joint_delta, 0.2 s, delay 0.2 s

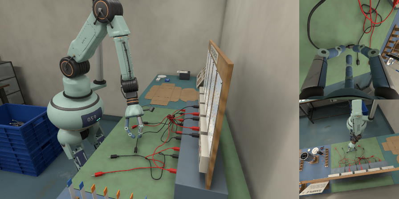R joints -11 31 133 63 -27 29, 418 -11 64, 40 -32 -86, 4 -93 36, 22, tips 0 -19 147, 16 10 147, -17 9 146. Torso joints 283. Base. Camera 860 -543 556, -52 75 -40, 82 57 -1

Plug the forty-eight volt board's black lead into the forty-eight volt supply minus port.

R447543501540393627499t500500500i500500500m500500501 B500500500
